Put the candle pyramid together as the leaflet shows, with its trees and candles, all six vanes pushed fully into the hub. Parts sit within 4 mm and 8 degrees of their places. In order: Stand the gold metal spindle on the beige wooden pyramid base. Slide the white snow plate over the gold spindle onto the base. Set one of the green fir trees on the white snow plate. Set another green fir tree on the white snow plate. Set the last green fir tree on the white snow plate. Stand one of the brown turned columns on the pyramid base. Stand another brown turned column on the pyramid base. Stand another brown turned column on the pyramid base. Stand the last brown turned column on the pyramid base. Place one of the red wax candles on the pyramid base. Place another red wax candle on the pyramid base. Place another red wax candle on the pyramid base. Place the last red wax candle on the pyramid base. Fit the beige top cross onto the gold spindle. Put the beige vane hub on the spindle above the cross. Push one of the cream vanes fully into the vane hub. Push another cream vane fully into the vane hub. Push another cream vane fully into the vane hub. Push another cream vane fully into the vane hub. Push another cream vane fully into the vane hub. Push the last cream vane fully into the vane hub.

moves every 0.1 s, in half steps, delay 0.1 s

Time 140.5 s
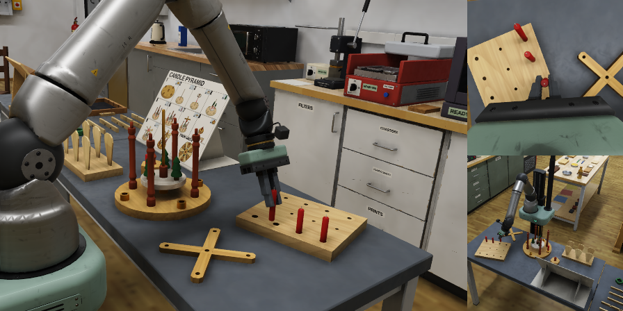C519 R529604479527591468422501437013e469487455

R412468461500474500500
R406470467498472502500
R402472473498472502500
R399474482500472500500
R397476494500472500500
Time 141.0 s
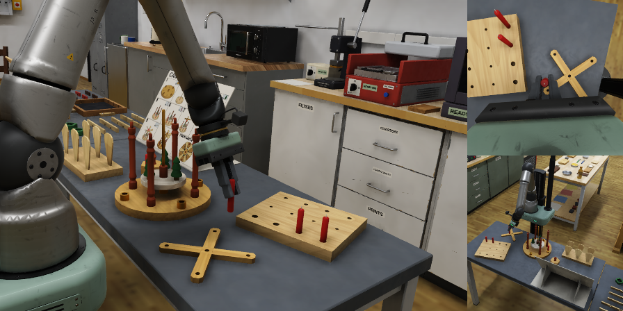C519 R501595470535591477443501418013e447470439

R396478504500474500500
R397480514498474500500
R397482524498472500500
R402486535500472502500
R404490545500472502500
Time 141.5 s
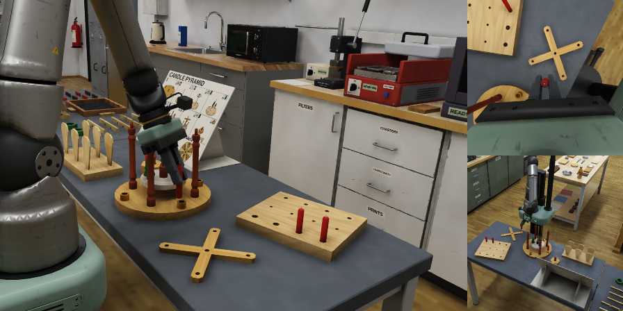C519 R472589474541590487467501406013e434464430

R407496557500472500500
R411500565500472500500
R420506573500472502500
R426512578500472500500
R432522584500470500500e502522564
